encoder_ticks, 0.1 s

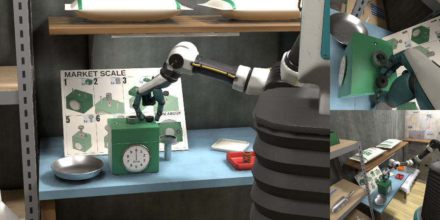R joints 15 33 90 32 -67 2, 520 -425 166, -1 -1 -100, 100 -4 -1, 32, tips 15 24 124, 23 70 125, 6 70 125, -10 40 66, -22 40 58. Torso joints 433. Base. Camera 62 1148 620, 24 -94 -26, -97 -25 1
2218,2427,3067,2409,1281,2072,32,15,24,124,23,70,125,6,70,125,-10,40,66,-22,40,58,433,0,0,2048

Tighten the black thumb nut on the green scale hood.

2220,2434,3060,2443,1287,2041,32,16,24,124,23,70,126,6,70,125,-10,41,66,-22,40,59,433,0,0,2048
